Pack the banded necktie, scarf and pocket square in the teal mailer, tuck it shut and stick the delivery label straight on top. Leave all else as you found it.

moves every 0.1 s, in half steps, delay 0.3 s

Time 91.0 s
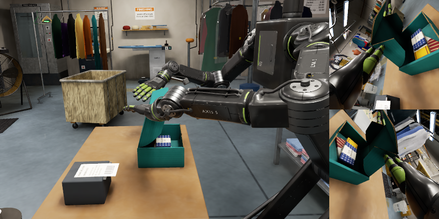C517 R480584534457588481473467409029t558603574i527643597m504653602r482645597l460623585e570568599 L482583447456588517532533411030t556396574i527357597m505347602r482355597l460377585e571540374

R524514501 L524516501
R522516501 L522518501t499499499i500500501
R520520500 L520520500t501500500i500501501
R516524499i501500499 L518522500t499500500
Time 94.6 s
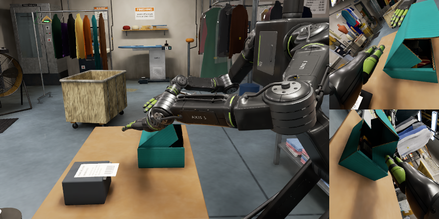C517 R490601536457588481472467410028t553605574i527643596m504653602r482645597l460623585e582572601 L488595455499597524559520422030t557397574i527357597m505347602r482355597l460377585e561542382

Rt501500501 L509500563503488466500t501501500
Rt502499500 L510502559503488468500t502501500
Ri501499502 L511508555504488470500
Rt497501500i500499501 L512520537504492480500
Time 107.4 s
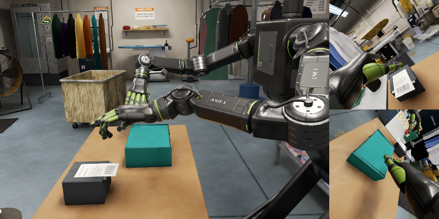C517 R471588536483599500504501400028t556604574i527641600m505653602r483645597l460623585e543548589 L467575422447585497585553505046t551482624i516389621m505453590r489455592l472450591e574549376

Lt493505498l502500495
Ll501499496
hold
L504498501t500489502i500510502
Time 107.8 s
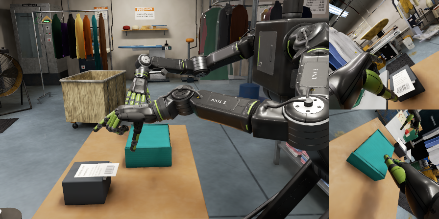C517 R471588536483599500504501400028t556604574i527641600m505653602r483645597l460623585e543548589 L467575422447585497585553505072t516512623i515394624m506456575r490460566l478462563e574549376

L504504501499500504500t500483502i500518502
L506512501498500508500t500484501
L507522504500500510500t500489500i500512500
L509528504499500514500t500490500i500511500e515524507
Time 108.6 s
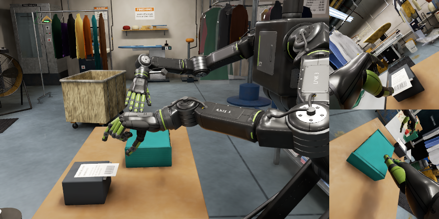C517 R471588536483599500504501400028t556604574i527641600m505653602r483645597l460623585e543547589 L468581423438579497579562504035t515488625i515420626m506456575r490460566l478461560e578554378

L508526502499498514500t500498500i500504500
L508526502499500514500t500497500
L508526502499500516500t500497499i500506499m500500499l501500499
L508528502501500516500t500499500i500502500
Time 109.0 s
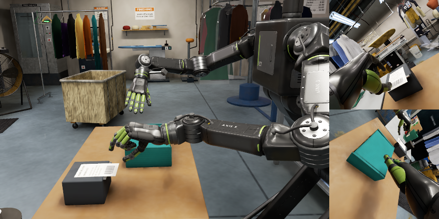C517 R471588536483599500504501400028t556604574i527641600m505653602r483645597l460623585e543547589 L469588423430571496571570504020t515477625i515429626m506456575r490460566l478461560e583562381

L504524501499500514500t500499500i499500500e512528521
L504522501499500512500i500498500
L500520500500500510500m500500501
L498520500500500508500
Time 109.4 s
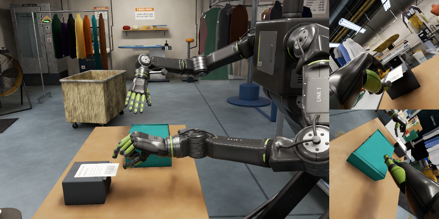C517 R471588536483599500504501400028t556604574i527641600m505653602r483645597l460623585e543548589 L470594423423563496563578503017t515476624i515432626m506456574r490460566l479461559e587569386

L492512500499498506500
L490508500499498504500
L488504499
L486500499
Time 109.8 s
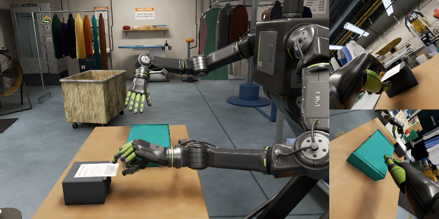C517 R471588536483599500504501400028t556604574i527641600m505653602r483645597l460623585e543548589 L469598423419558496558581503017t515476625i515431625m506456575r490460566l479461559e588573390

L488498499
L490498500
L494498501
hold
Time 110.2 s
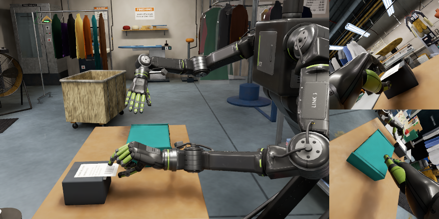C517 R471588536483599500504501400028t556604574i527641600m505653602r483645597l460623585e543548589 L466599423418558495557582504017t515476625i515431625m506456575r490460566l479461559e585574392

hold
Lt500494500i500504500
hold
Lt500494500i500504500
Lt500495500i500504500
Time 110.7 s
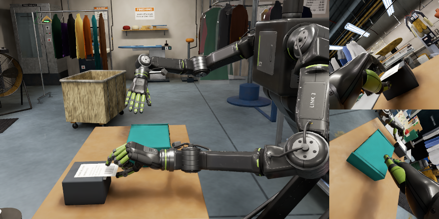C517 R471588536483599500504501400028t556604574i527641600m505653602r483645597l460623585e543548589 L465599423418558495557582504017t515476625i515431625m506456575r490460566l479461559e585574392

Lt500495500i500504500
Lt500495500i500505500
Lt500495500i500505500
Lt499495500i500505500
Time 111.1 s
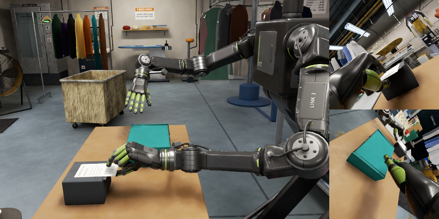C517 R471588537483599500504501400028t556604574i527641600m505653602r483645597l460623585e543548589 L465599423418558495557582504007t515468625i516436625m506456575r490460566l479461559e585574392

Lt500495500i501505500
Lt500495500i501505500
Lt500495500i501505500
Lt500497499i500502499
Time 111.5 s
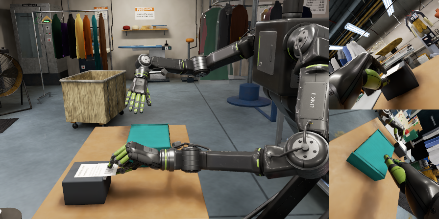C517 R471588537483599500504501400028t556604574i527641600m505653602r483645597l460623585e543548589 L465599423418558495557582504000t515462625i516442626m506456575r490460566l479461559e585574392

Lt501493497i501506497m500500498r500500499l500500499
Lt501490496i502510496m500500497r500500497l500500497
Lt501489496i502512496m500500497
Lt501491497m500500497r500500497
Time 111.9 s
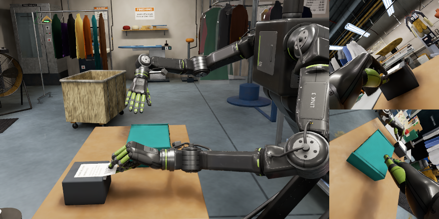C517 R471588537483599500504501400028t556604574i527641600m505653602r483645597l460623585e543548589 L465599423418557495557582504000t515459625i516444626m506456575r490460566l479461559e585574392

Lm500500497r500500497l501499498
Lm500500497l501499498
Lm500500497r500500497l501499498
L502496500m500500497r500499497l500500498
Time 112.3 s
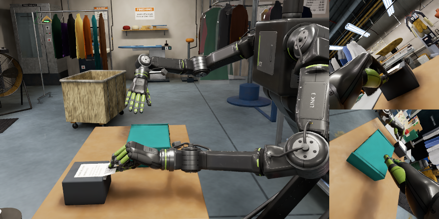C517 R471588536483599500504501400028t556604574i527641600m505653602r483645597l460623585e543548589 L465598423418557495557582504000t515457624i516444626m506456571r490460562l479461556e585574392

L502484500
L500468502m500500497r500499497l500500498
L496452501
L488440499500502502500
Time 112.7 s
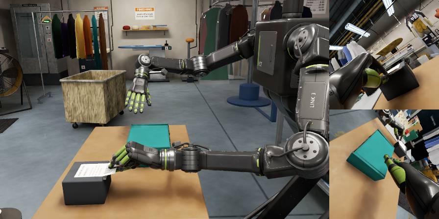C517 R471588536483599500504501400028t556604574i527641600m505653602r483645597l460623585e543548589 L465598423418558495557582504000t515457624i516445626m506456567r490460559l479460554e585574392

L476430499m500499498r500499499l500499499
L466424505500500500500e460468487
L480426537503504495500e456462486
L505434571505508487500m500500499r499499499l500499499
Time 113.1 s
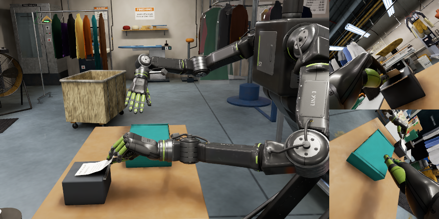C517 R471588537483599500504501400028t556604574i527641600m505653602r483645597l460623585e543548589 L462588423418557496557582503000t515457624i517446625m506456565r490459557l479460552e582570389

L532452599504508482500
L549470615502504480500
R504498501 L556482620499494484500e459518548
L558482621496488489500e455532574
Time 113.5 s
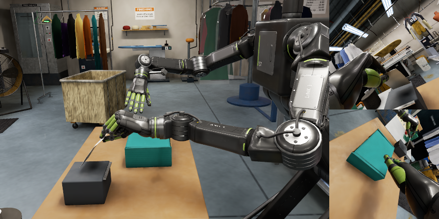C517 R470588536483599500504501400028t556604574i527641600m505653602r483645597l460623585e543548589 L460574433422562500562578503000t515457624i517446625m506455563r490458556l478458551e573564387

L561490617494486499500e467546589
L568500613494488507500e482552592
L577510607497496516500e506552579
L578512596499504522500e522544562
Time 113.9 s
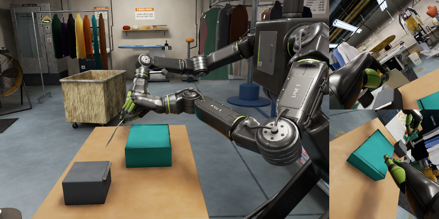C517 R471588536483599500504501400029t556604574i527642600m505653602r483645597l460623585e543548589 L470571455428570497569572505000t515457624i517446625m507455563r490458556l478458551e567567396

L556518590500506520500e516534559
L530520580501506513500
L512530560
L509538537
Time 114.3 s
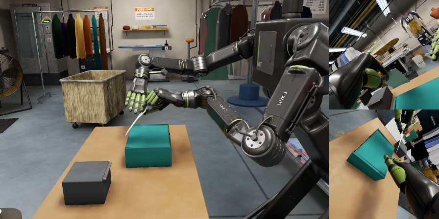C517 R471588537483599500504501400029t556604574i527642599m505653602r483645597l460623585e543547589 L487572481420560493560580505000t515457624i517446625m507455563r490458556l478458551e568580417

L517540516
L524534503
L523528499
L517524497
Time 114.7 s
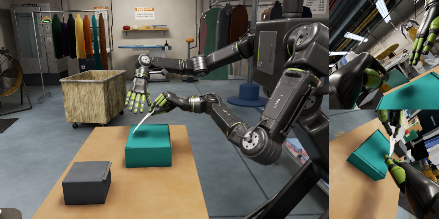C517 R471588537483599500504501400029t556604574i527642599m505653602r483645597l460623585e543548589 L489579493418557495557582504000t515457624i517446625m507455563r490458556l478458551e570583424

L511514498
hold
hold
hold
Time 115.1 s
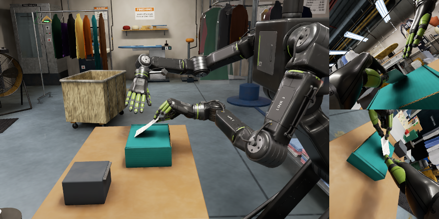C517 R471588537483599500504501400029t556604574i527642599m505653602r483645597l460623585e543548589 L493586493418557495557582504000t515457624i517446625m507455563r490458556l478458551e573585424

Ri500502497
hold
L501498496
hold
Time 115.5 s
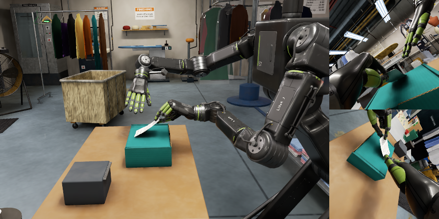C517 R471588537483599500504501400029t556604574i527642599m505653602r483645597l460623585e543548589 L493586493418557495557582504000t515457624i517446625m507455563r490458556l478458551e573585424

hold
hold
R505498487500498500500 L502500498504496501500
R506502471e495500493 L502502500508494502500e497502512
R511510447 L504508501508494502500
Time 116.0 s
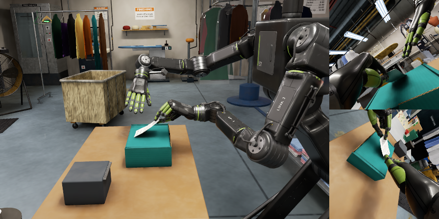C517 R471588537483599500504501400028t556604574i526641600m505653602r483645597l460623585e543548589 L493586493418557495557582504000t515457624i517446625m507455563r490458556l478458551e573585424

R515516432500498500500 L504512499504496501500
R515530432 L506518499
R512538445 L506518499
R508544465 L504512501
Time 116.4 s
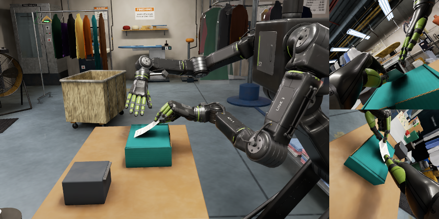C517 R473591527484599500505501400028t556604574i526641600m505653602r483645597l460623585e542549586 L494588493418557495556582510000t515457624i517446625m507455563r490458556l478458551e574586426

R505544485
R503540497
R502532498
R502526498
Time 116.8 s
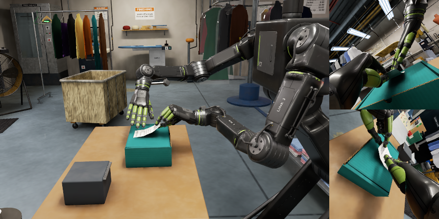C517 R474600519484599500506501400028t556604574i526641600m505653602r483645597l460623585e542554581 L494591494418557495556582510000t515457624i517446625m507455563r490458556l478458551e574586426

R502524500i500502497m500501499
R502522500
Ri501501499m500499501
Ri501500499
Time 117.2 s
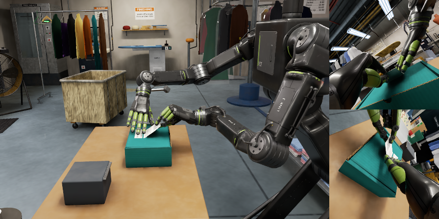C517 R474605519483599498506499400031t556604574i526644597m505656599r483645597l460623585e543556580 L494591494418557494556582510000t515457624i517446625m507455563r490458556l478458551e574586426

hold
Ri502499501m500496504 Lt501494498i501508497
R502510498i502498501m500495506 Lt500498499i500503499
R500512498i502498501m500494507 L502498498500498498500t500501500i500499500
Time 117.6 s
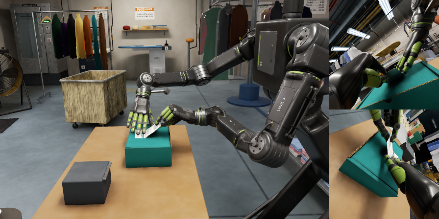C517 R474606519483599496506497400033t556604574i526646594m505657597r483645597l460623585e543557579 L494591494418557495556582510000t515457624i517446625m507455563r490458556l478458551e574586426

R498514500i502498501m499493508 L502498498501498494500t500503500i500497500
R500516500i501498500m499494507 L503498497503500488500t500505500i500494500
R500516500510500500500i501499500 L503496497503500478500t500514500i499489500m500501505r500500503l501502504
Ri501500498 L505494497502500470500t500515499i499491500m500501504r500501503l500501503
Ri501499499m498493508 L506494499501500465500t499514499m500501508r500502507l501502506e488496510
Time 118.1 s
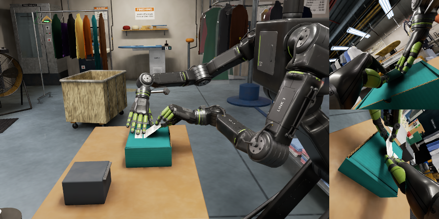C517 R473607519483598495506496400032t556604574i527646594m505657598r483645597l460623585e543557579 L494591494420560494559580511000t515459624i517445625m507455563r490458556l478458551e575586427

Ri500498501r500500499 L508492500502502464500t499509499m500500504r500500504l500501503
Ri499496503m497491511 L508492500502502464500m500499504r500501503l500500503
Ri499496505m498490512r499499501 L508494502502500464500m500500502r500500502l500500502
Ri498496506m499490512 L506496501503500468500t500500501m500500502r500500502
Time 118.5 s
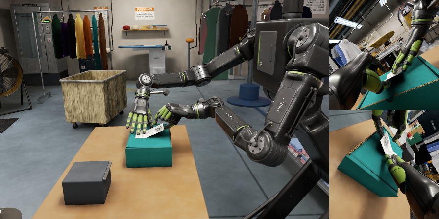C517 R473607518483598495507496400034t556604574i529647590m505658595r483646597l460623585e543557578 L495591493435576495575565512014t515474623i516435625m507456569r490459561l478460555e573586428

R502510502i498496506m499489513r500499501 L504496499502500474500t500499501m500500502r500500502
Ri498496506m499489513 L509496498501500484500t500498501m500500502r500500502l501500501
Ri498495507m500488514 L513496499t500498501l501500501
Rm500486515 L518496500500500498500t500496500
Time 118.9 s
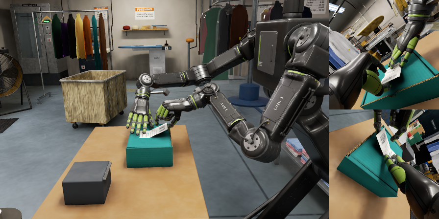C517 R473607518483598495507496400033t556604574i528646591m503658596r482645597l460623585e543557578 L497591494454589497588546513017t515477623i516434625m507456572r490459563l478460558e570585432

Ri498495507m500485516 L520496500r500501501
Rm501485516 L521496498t500497500
Ri498495506m501484516 L519496498
Ri498495506
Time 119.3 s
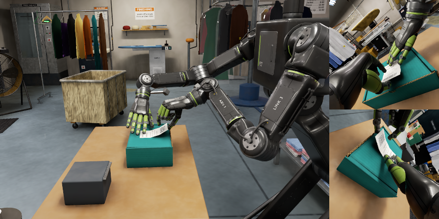C517 R474607518483598495507496400032t556604574i528645593m503656598r482644597l460623585e543557578 L500590494461592497591539513014t515474624i516434625m507456574r490459565l479460559e571586433

Ri497495507m501484516 L504498501
Ri497494507m501484515 Le494496499
hold
hold
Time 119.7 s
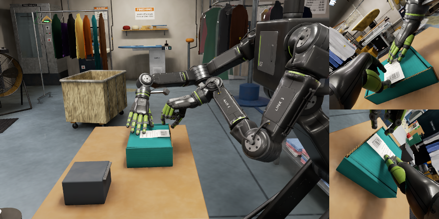C517 R474606518482598494507495400031t556604574i527644595m503655600r482644597l460623585e543557578 L503590494461592497591539513012t515472625i516434625m507456574r490460566l479460559e572586433

Rm501484514
Ri498495506m502484514
L498500500
Rm502484515
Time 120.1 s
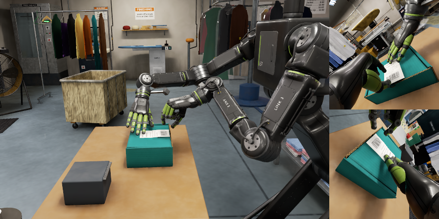C517 R474606517482598494508495400029t556604574i526643597m504653602r482644597l460623585e543557578 L503590494461592497591539513011t515472625i516434625m507456574r490460566l479460559e571586433

Ri499495505 L498500500
Ri499496505
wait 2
R502498509i498492508 L502488482
R502478509513504499500i499494505 L501478459t500507500i500494500
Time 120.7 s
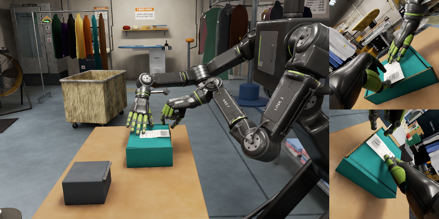C517 R473606517483598494507495400030t556604574i527644597m504654601r482644597l460623585e543557578 L503590494461592497591539513011t515472625i516434625m507456574r490460566l479460559e571586433

R509464504509510498500i499492507 L495476429t500519500i500482500
R520460494502520498500i501502498m501488510 L491480408500502502500t500530500i500471500e510486416
R532472484496534501500i501505495e528506541 L489482397501504504500t500534498i500467498
R544490477488544499500i501507493m499508493e541520546 L488482393501504504500t500523498i500477498
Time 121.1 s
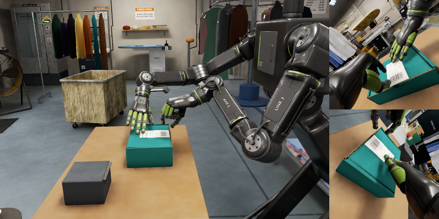C517 R474603518483598496506497400022t556604574i525637603m505645611r482644597l460623585e543555581 L503587489461592497591539513016t515475625i516431625m507456574r490460566l479460559e572585427

R551504474484548499500m499513489 L490482394501504506500t500512498
R549510474482550500500i501502498m499513489 L492482394500504508500t500504499
R547512473482550500500m499509491 L494484394499504512500
R549514472480550498500 L496484395499504516500e560442400
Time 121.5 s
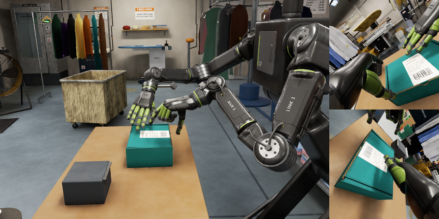C517 R481599515483598495479491403023t555604574i526642598m505641614r482644597l460623585e551559590 L500584466458591499590541511069t515510623i515395624m507456574r490460566l479460559e577580405

R549516472480548500500 L498484403496502518500e560440413
R546520475482548500500 L500486412494500517500e555444432
R541520478484544501500 L502490435493500513500e543456454
R536522483486538499500 L501492455496500509500e527468469
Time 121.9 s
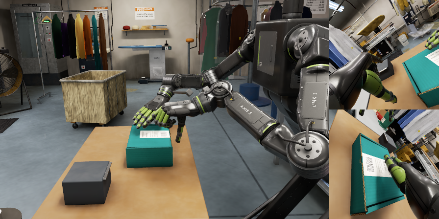C517 R491602508480597488446478419029t555604574i527644597m504653603r482644597l460623585e564569592 L498580444450587499586550508072t515512623i515394624m507456574r490460566l479460559e590568384

R525524489492528500500 L501496478e514484484
R516528493496518501500
R507542497498510502500
R504556501
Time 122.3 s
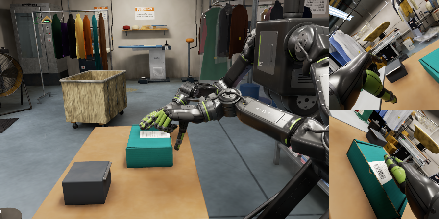C517 R499607503476596483424470442029t555604574i527644597m504653602r482644597l460623585e577581585 L498579431443582497582557505072t515512623i515394624m507456574r490460566l479460559e597561376

R502540502
R503520503i500499501r500499502
R502482502r500499502 L498498502
R508450502i500497504m501496505r500498503
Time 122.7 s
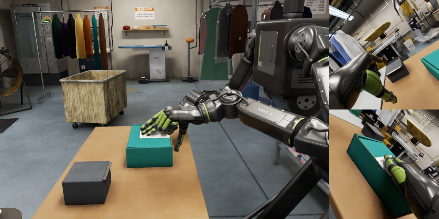C517 R500614502472594482422466448032t555604574i527646594m504657597r482647594l460623585e582584583 L498578430443582497582557506072t515512623i515394624m507456574r490460566l479460559e597561376

R538460504i500497503m501495505r500497504
R566496506i500499501m500499501r500498502
R552538507r500499501
R520556502
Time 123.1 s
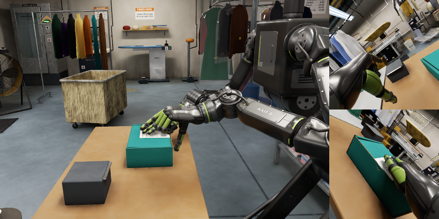C517 R502608502473595483421468448030t555604574i527644596m504654602r482646596l460623585e582584584 L497579430443582497582557506072t515512623i515394624m507456574r490460566l479460559e597561376

R502544500
R502520502m500498503
R502480502m501495506
R508448502m501496505l500499501
